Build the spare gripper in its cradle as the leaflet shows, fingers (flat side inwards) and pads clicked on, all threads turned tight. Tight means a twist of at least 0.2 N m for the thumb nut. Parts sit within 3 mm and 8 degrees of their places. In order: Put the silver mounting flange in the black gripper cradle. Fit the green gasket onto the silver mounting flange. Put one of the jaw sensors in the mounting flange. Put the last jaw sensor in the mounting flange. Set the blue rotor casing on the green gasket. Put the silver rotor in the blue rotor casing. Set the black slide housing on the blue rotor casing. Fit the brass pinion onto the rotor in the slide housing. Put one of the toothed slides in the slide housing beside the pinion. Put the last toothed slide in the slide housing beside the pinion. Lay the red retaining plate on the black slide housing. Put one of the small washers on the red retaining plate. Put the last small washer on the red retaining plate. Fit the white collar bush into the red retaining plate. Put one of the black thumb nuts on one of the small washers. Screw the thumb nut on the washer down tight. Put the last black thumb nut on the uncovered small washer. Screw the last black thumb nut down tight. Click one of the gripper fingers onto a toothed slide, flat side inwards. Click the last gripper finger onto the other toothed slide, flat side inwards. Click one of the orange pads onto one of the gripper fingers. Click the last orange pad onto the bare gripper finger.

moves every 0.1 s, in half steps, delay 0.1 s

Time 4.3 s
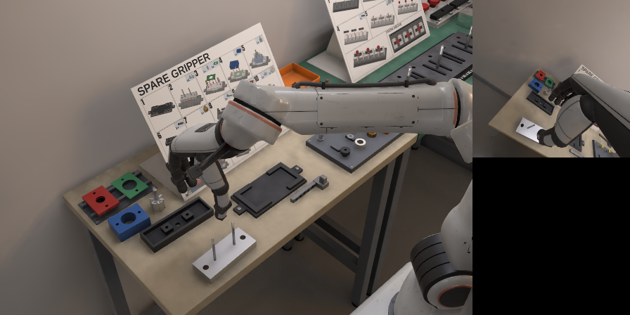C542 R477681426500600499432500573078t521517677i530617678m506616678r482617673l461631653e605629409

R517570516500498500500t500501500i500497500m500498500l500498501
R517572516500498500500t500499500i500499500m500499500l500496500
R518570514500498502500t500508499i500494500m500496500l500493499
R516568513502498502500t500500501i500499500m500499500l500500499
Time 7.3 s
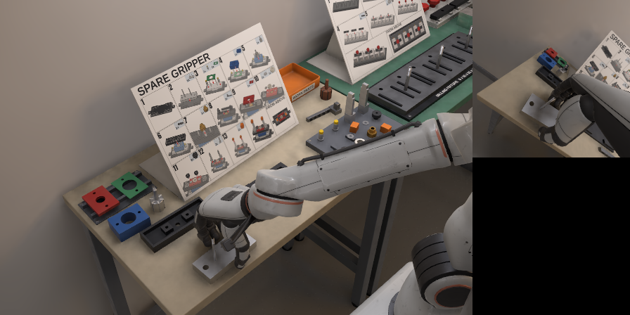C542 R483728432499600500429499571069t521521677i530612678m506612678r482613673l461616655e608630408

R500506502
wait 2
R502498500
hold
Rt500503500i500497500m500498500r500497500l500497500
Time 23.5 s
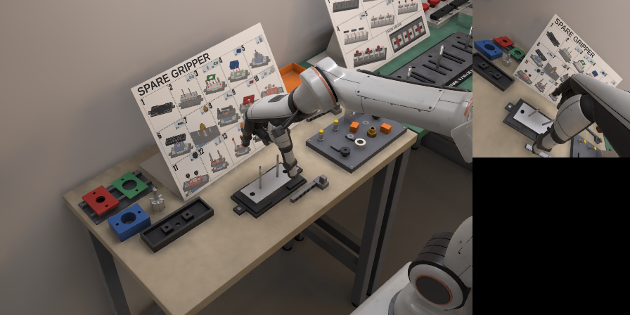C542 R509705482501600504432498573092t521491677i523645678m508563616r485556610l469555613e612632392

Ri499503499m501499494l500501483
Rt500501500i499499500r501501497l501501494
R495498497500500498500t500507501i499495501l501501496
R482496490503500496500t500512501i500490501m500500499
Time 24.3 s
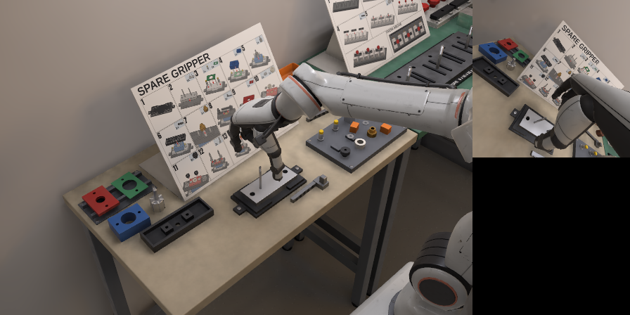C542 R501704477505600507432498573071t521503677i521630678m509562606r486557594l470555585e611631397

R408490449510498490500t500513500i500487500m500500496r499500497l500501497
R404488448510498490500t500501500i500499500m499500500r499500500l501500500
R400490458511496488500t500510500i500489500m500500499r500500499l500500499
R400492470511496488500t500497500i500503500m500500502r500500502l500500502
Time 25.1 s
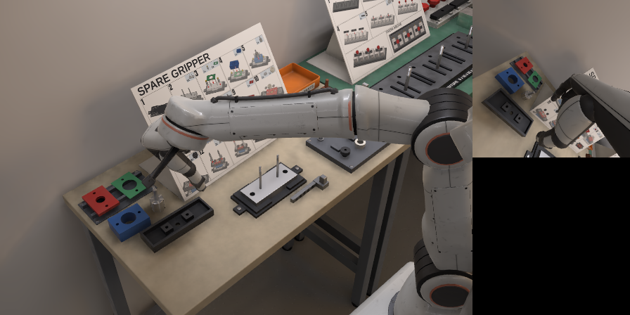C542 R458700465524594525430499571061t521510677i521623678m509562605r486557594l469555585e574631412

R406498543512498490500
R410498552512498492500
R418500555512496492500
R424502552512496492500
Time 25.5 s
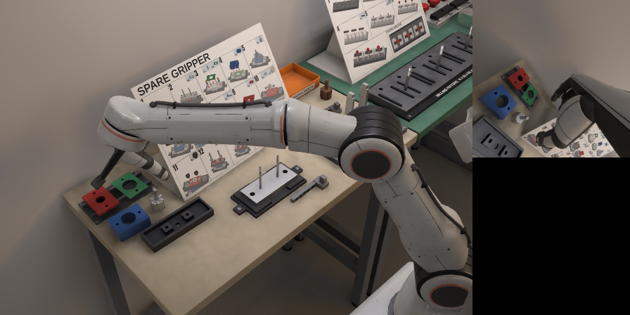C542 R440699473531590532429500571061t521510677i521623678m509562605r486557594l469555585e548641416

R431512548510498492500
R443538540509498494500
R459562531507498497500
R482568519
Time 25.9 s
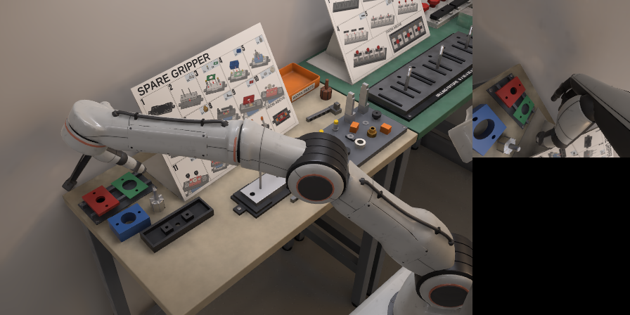C542 R423705483538584538428500570061t521510677i521623678m509562605r486557594l469555585e529658420

R498562508
R504554503502498502500
R504540503
R504528503
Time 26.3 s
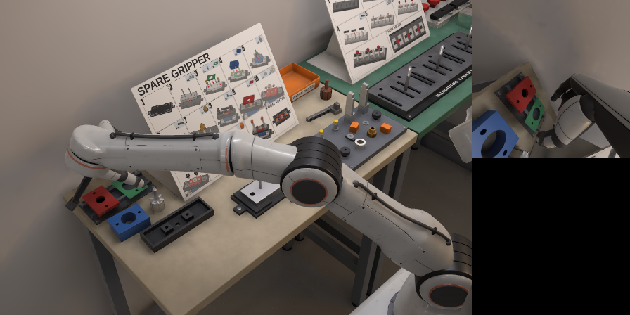C542 R422718485538584539428499570061t521510677i521623678m509562605r486557594l469555585e526661421

R504516501
R504506501
hold
hold
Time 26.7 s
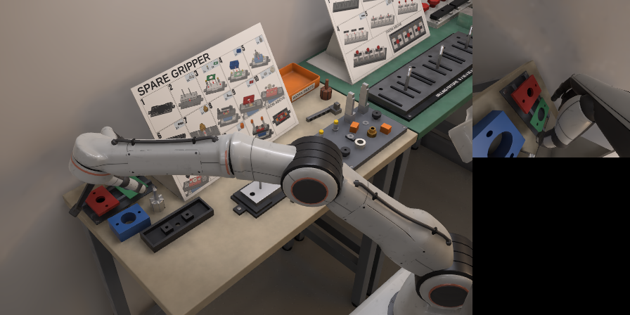C542 R422722485537584540428499569061t521510677i521623678m509562605r486557594l469555585e526661421

hold
hold
hold
R504496499
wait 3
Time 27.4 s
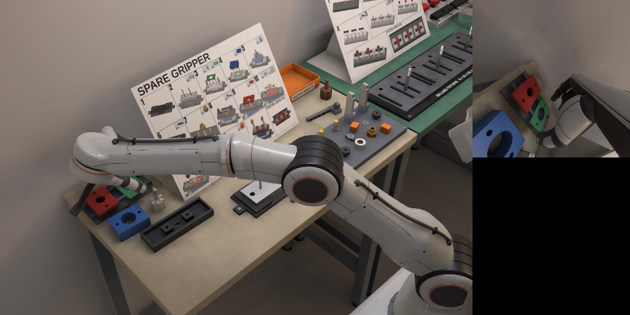C542 R422722485537584540428499569061t521510677i521623678m509562605r486557594l469555585e527660421

R502504498
R502512498
R502518498
R502518498
R502516498
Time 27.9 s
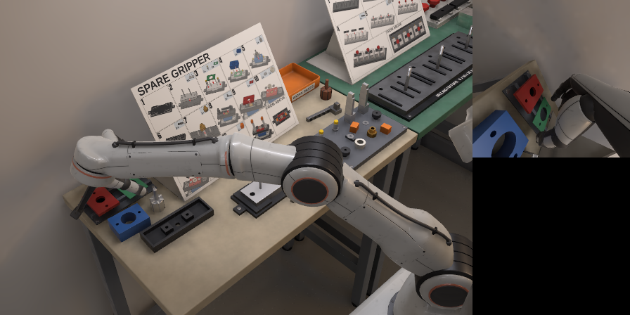C542 R422724485537584539428499569061t521510677i521623678m509562605r486557594l469555585e526661421

R504512501
R504508501
R502504500
hold
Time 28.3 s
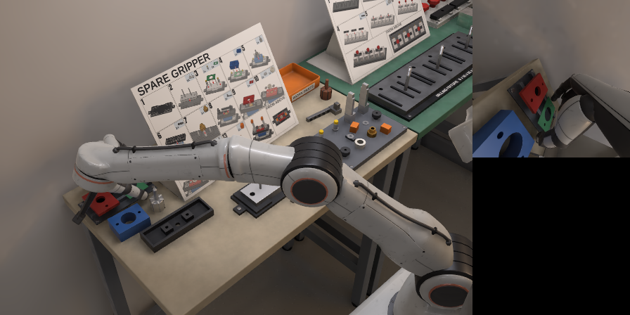C542 R422728485537584540428499569061t521510677i521623678m509562605r486557594l469555585e526661421

hold
hold
Rt500505500i500495500
hold
Rt500505500
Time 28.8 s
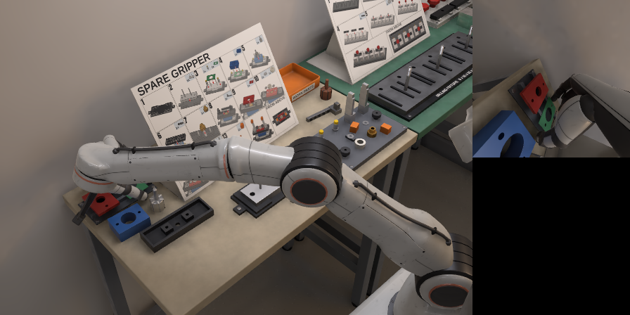C542 R422728485537584540428499569058t521512677i521621678m509562605r486557594l469555585e526661421

Rt500504500i500495500
Rt500504500i500495500
Ri500495500
Rt500500499i500499500
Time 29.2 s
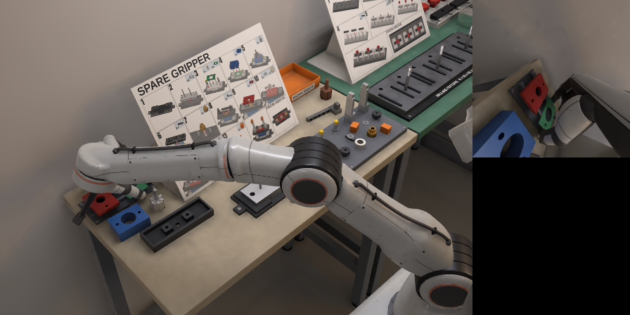C542 R422728485537584540428499569051t521516677i521615678m509562605r486557594l469555585e526661421

Rt500504500i500496500m500500498r500500498l501500498
Rt500506500i500494500m500500495r500500496l501501496
Rt500507500i500493500r500500496
Rt500507500m500500495r500500496l501501496
Ri501493499m500500496r500500496l501501497
Rm500500496r500501496l501501497
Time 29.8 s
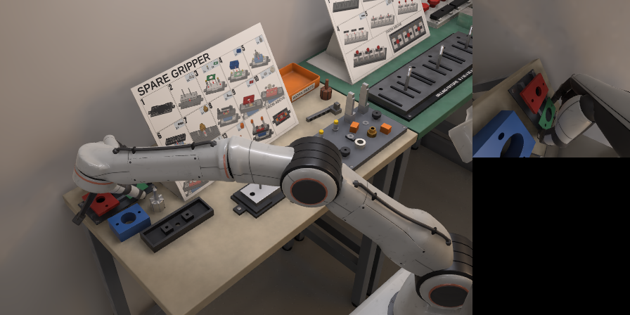C542 R422728485537584540428499569050t521517677i521614678m509562600r486557590l470556581e526661421

Rm500500496r500501496l500501497
Rm500500496r500501496l500501497
R504494499
R504488499m500501497r500501497l500501498
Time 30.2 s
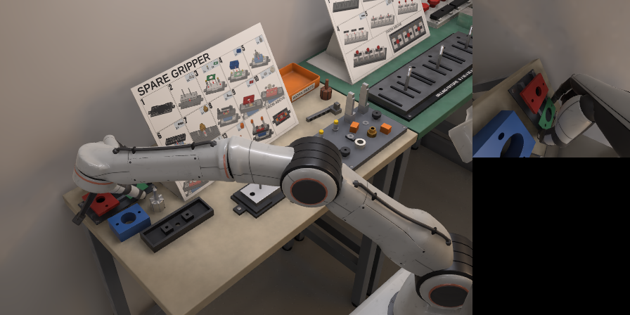C542 R422728485537584540428499569050t521517677i521614678m509562594r486558585l470558576e526661421

R502478500
R502470500r499502498
R504462501
R502454500
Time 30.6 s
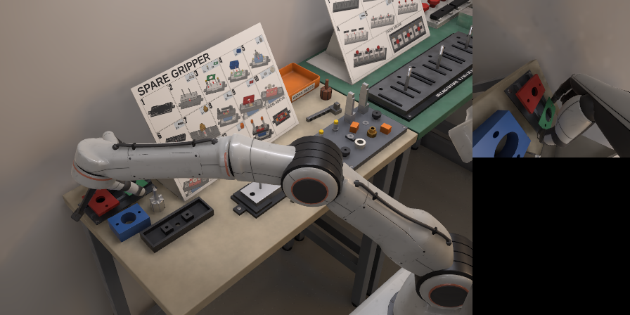C542 R422725485537584540428499569050t521517677i522614678m509563592r486559582l469559574e527660421

R502454500
R502462498
R504474499
hold
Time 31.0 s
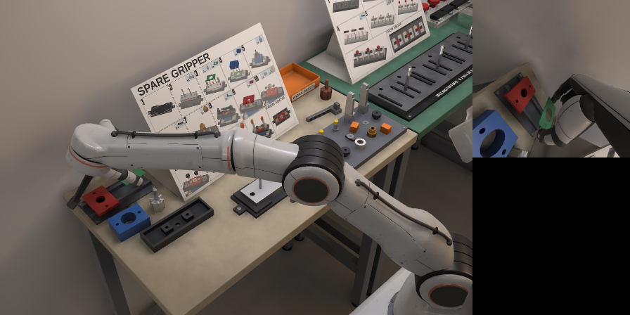C542 R422716485537584539428499569050t521517677i522614678m509563592r485560581l469559574e527660421

R502494500
hold
hold
R504484501
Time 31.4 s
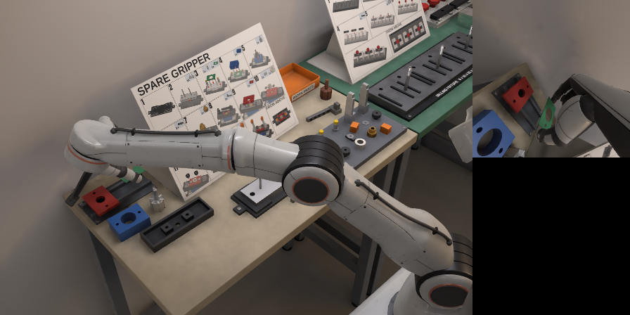C542 R422714485537584539428499569050t521517677i522614678m509563592r485560581l469559574e527660421

R504468501
R506448499500498500500
R511436494500496500500
R528438483500488500500
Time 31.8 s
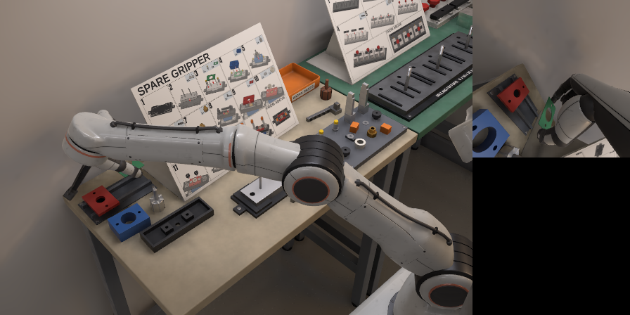C542 R422708485537584540427499569050t521517677i522614678m509563592r485560581l469559574e527660421

R546450472500480500500
R559464469500474500500
R564480466500472500500
R567490462498472500500
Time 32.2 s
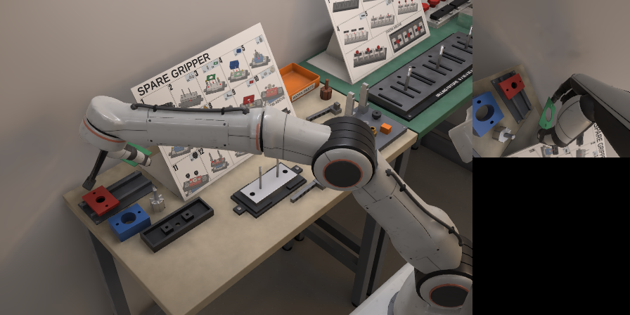C542 R430698480531584545419499558050t521517677i522614678m509563592r485560581l469559574e541646418

R574492458498470500500
R578492458498466500500
R582492459498464500500
R585492464498464500500
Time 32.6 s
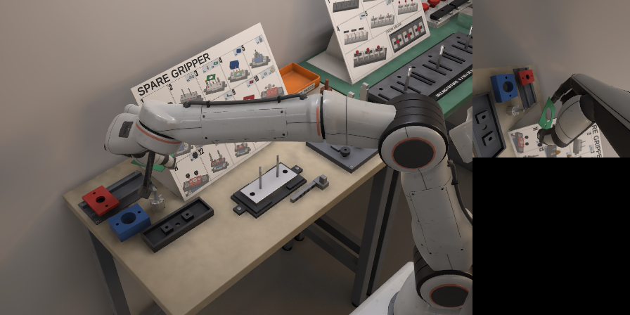C542 R445696472519583552407499537050t521517677i522614678m509563592r485560581l469559574e566633413

R585492472496466499500
R585492482496466497500
R585492492496464497500
R584494500496464499500
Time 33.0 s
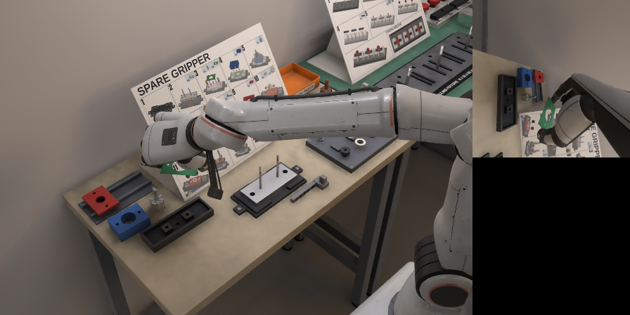C542 R462695465504583556400499509050t521517677i522614678m509563592r485560581l469559574e592629409

R576494509496468499500
R567494513498472498500
R558494518498474498500
R557496521496476497500
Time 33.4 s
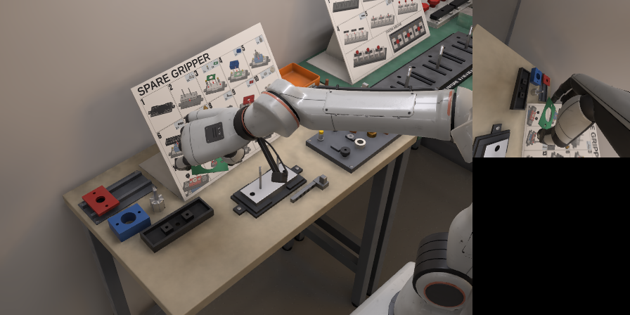C542 R477694466490583555401499484050t521517677i522614678m509563592r485560581l469559574e611631402

R556496525496476497500
R554496527498476498500
R555494531498476498500
R558494534498474498500t501507500i500494500
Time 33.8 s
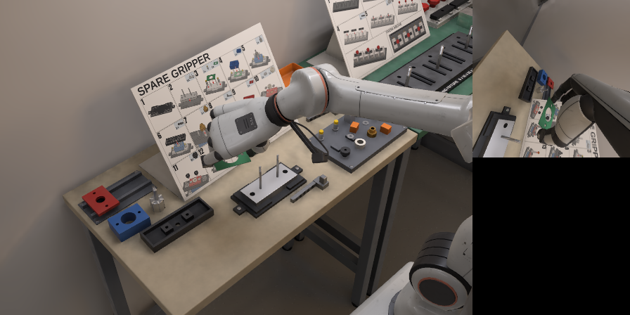C542 R489694470480583553406499465050t521517677i522614678m509563592r485560581l469559574e616633393

R562496537496472497500
R566496538496470497500
R566504540498470498500
R556522536498474498500
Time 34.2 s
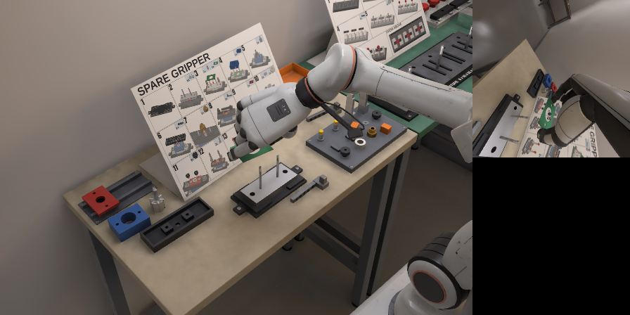C542 R502693476468582547416499445050t522517677i521614678m509563592r485560581l469559574e610633387

R540536526498482498500
R522542514499490496500
R509540508499496496500
R504530503
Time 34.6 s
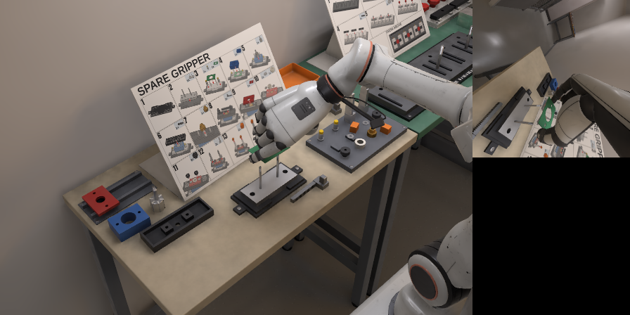C542 R510699481461582542426499433050t522517677i521614678m509563592r485560581l469559574e604631389

R502516502
R502506500
hold
hold
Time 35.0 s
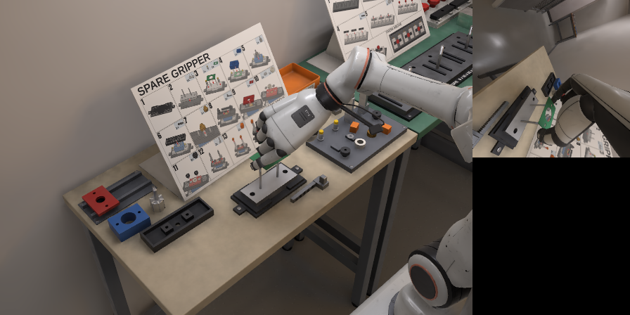C542 R511704481462583541426500433050t522517677i521614678m509563592r485560581l469559574e603631391

hold
hold
R500500500
R498502500
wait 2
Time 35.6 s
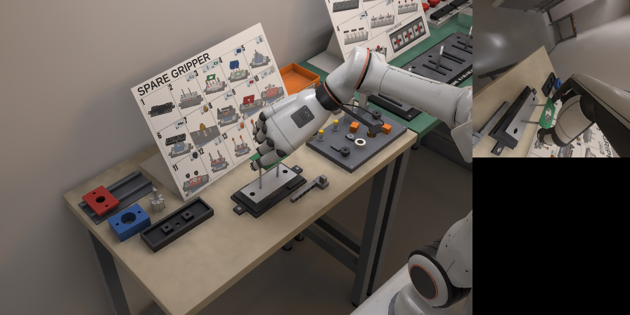C542 R510704481462583541426500433050t522517677i521614678m509563592r485560581l469559574e603631391

hold
R500500500
R500504500
R500508500
R498508502
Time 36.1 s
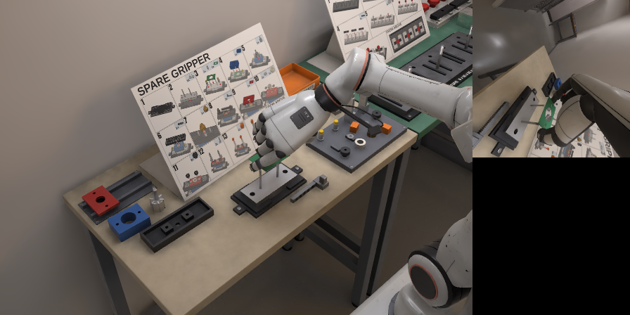C542 R510705481462583541426500433050t522517677i521614678m509563592r485560581l469559574e603631391

R498508502
R500506500
R500506498
R500504500
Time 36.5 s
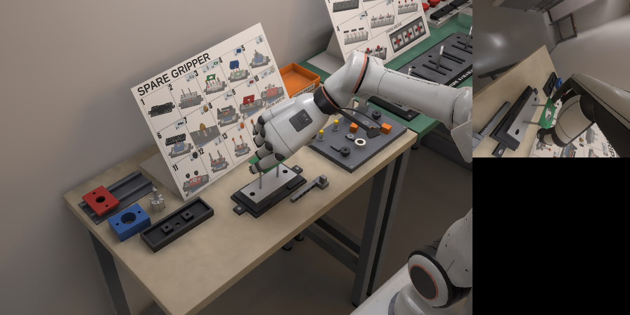C542 R510707481462583541426500433050t522517677i521614678m509563592r485560581l469559574e603631391

R500504500
R502506500t499507499
R502506500
R502508500
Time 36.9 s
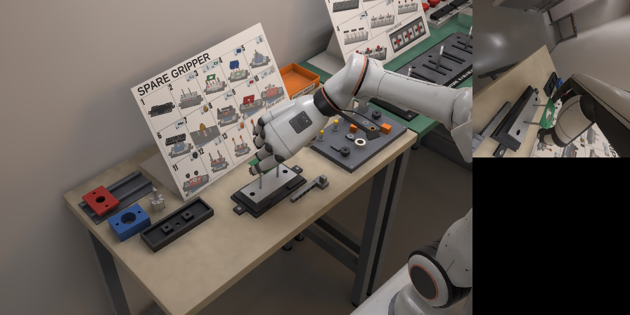C542 R510708481462583541426500433050t521517677i521614678m509563592r485560581l469559574e602631392

R500508500
R500508500
R500510500
R500510500
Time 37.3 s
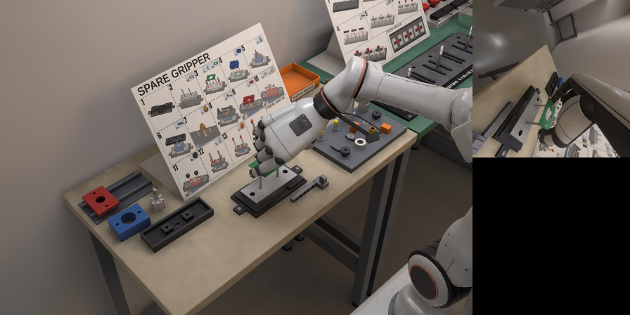C542 R510710481462583541426500433050t521517676i521614678m509563592r485560581l469559574e602631392

R500510500
R502510500
R502512500
R500512500
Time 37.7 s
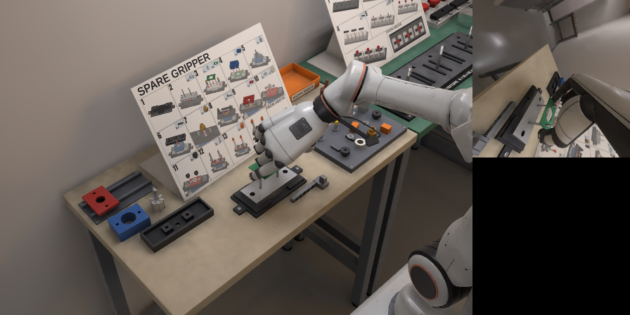C542 R510712481462583542426500433048t520518676i521612678m509563592r485560581l469559574e602630393

R498510500t501508500i500495500
R500510498t501508500i500495500
R500508498t501508500
R500504500t501508499i501495499
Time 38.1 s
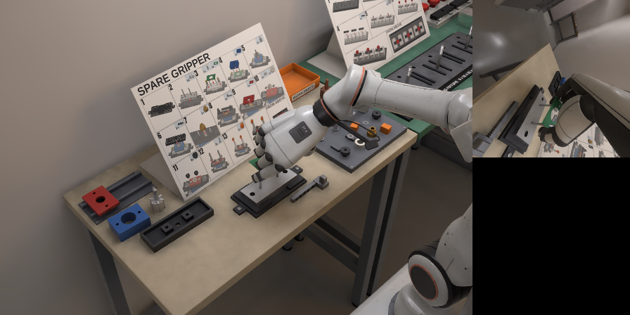C542 R510715481462583541426500433042t521521677i521607678m509563592r485560581l469559574e602630393

Rt501508499i501494499
Rt500508499
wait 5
Rt499507500
hold
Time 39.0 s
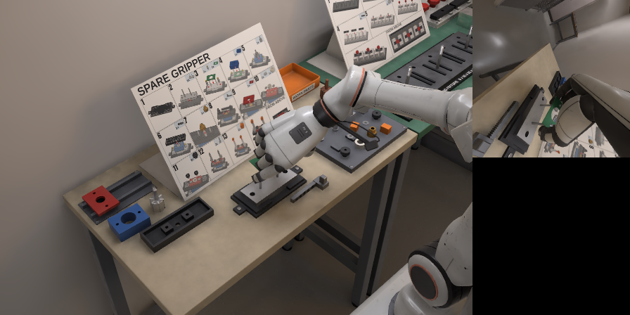C542 R510715482462583541426499433040t521523676i521606678m509563592r485560581l469559574e601630394

Rr501501500
hold
hold
hold
Rr499500500
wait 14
Rr501500500
hold
hold
hold
Rr499500499
hold
hold
hold
Ri501495500
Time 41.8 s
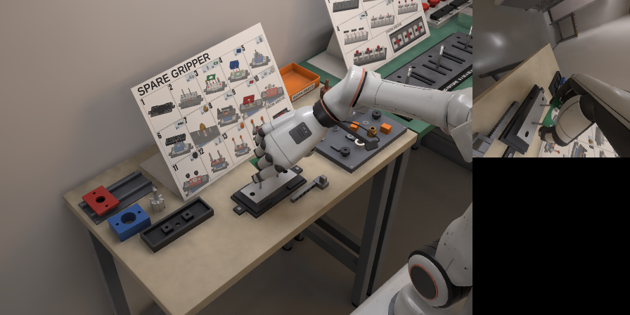C542 R510715482462583541426499433041t521522677i521606678m509563592r486560581l469559574e601630394

hold
hold
hold
hold
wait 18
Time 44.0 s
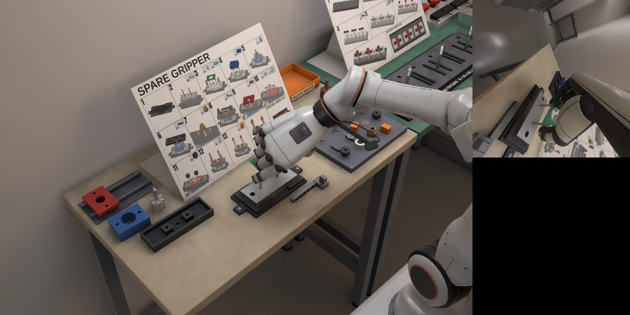C542 R510715481462583541426499433041t521522677i522606678m509563592r486560581l469559574e601630394

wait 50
Rt500503500i500498500
Rt500499500i500501500
Rt500499500i500501500
Rt500498500i500502500
Rt500498500i500502500
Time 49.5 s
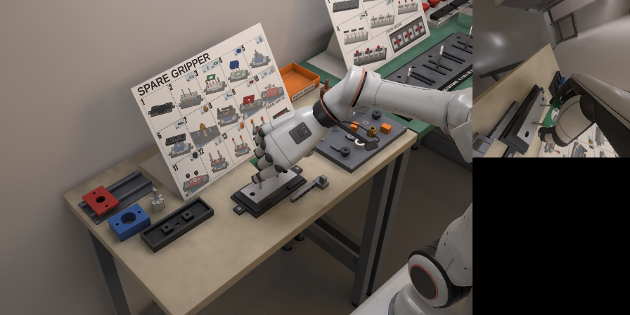C542 R510715481462583541426499433043t521520677i522607678m509563592r486560581l469559574e601630394

Rt500496500i500504500
Rt500492500i500510500m500499506r500498505l500499502
R502498500t501489500i500514500m500500509r500499505l501497507
Rt501493500m500500509r500499505
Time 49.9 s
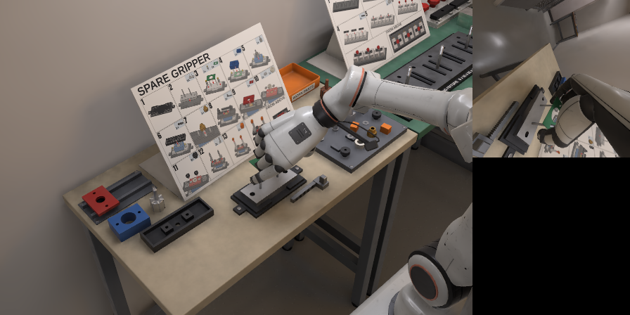C542 R510715481462583541426500433052t521514677i522615678m509562595r486559584l469558576e602630393

Ri500506500m500500507r500500503l500500504
Rm500499505r500500503l500500502
Rr500500503l500500503
R500496500498500502500m500500502r500500503
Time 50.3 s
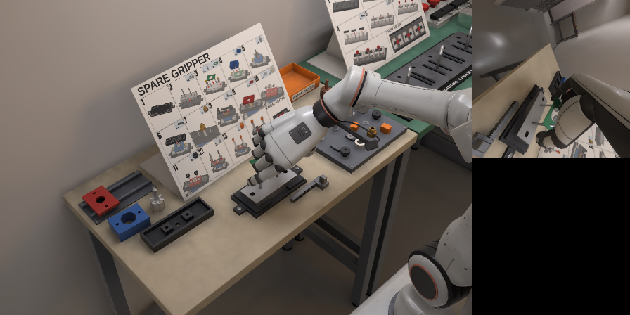C542 R510715481462583541426500433062t522509677i522623678m509562604r486558589l469556582e602630393

R502494500497500505500r500500503
R504490503495500507500r500500503l501499501
R504488503493500507500r500499502
R504488501492500509500r500499502
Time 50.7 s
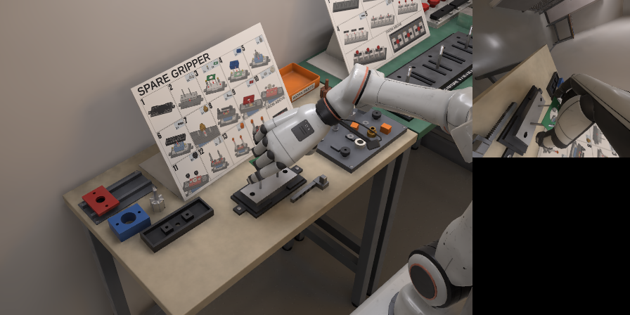C542 R510713481459583539426495433062t522509677i522623678m509562605r486558592l469556584e601630394

R504488501492500509500
R504488503490500508500
R504488503492500509500
R504490503495500507500
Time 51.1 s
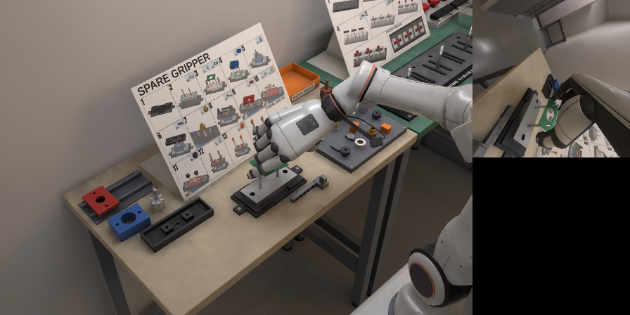C542 R510711481454582533427485434062t522509677i522623678m509562605r486557594l470555584e599630395

R502492500495500505500
hold
hold
hold
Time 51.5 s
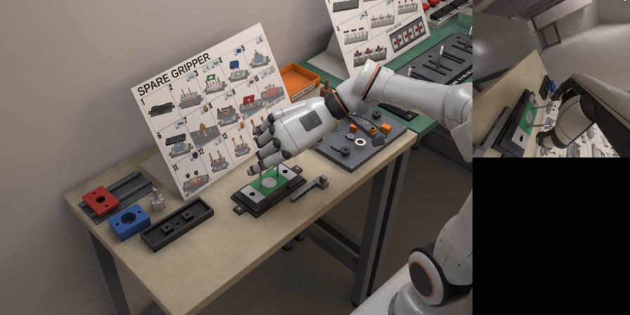C542 R510709481451581531427481434062t522509677i522623678m509562605r486557594l470555584e598630396

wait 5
R502496500
R502492500
R502482500
R500472500
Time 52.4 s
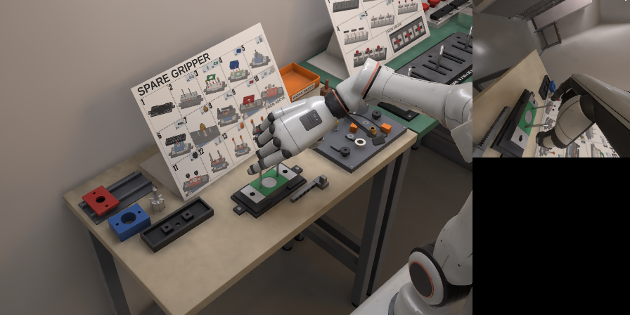C542 R511708481451581531427481434062t522509677i522623678m509562605r486557594l470555584e599630395

R500468500
R500470500
R502482500
hold
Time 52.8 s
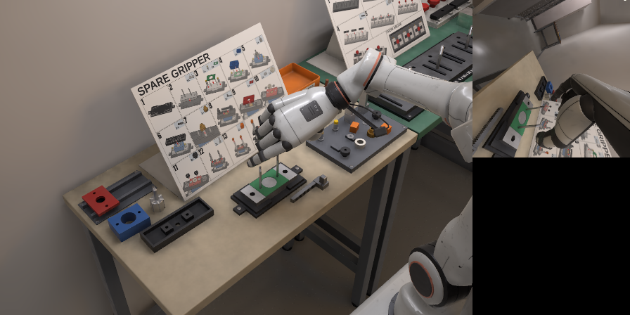C542 R511702481451581531427481434062t522509677i522623678m509562605r486557594l470555584e599630394

hold
R500500500
R502500502t500502500i500498500
R506500509498504500500t500508500i500493500
R515500517495508497500t500511500i500489500
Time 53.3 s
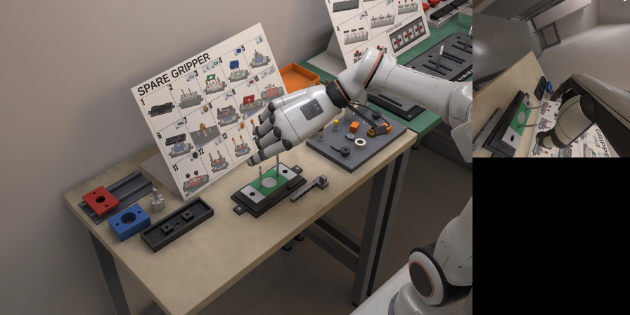C542 R511702482451581531427481434060t522510677i522622678m509562605r486557594l470555584e599630394

R525500529491512494500t500511500i500489500
R535500542489514492500t500510500i500489500
R542500553486518489500t500509500i500488500
R549500561484524487500t500509500i500487500
